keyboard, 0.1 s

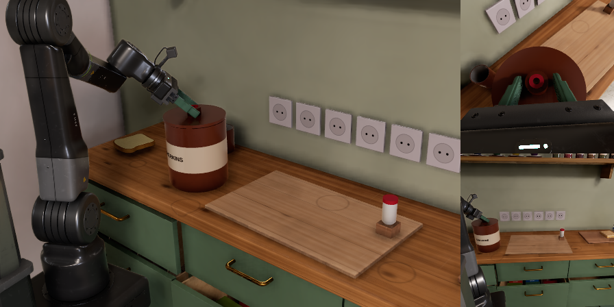R -120 504 1484, 72 69 8, 11 0 -99, 54. Camera 718, -2 40 92, 100 4 0

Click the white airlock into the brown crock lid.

> r5
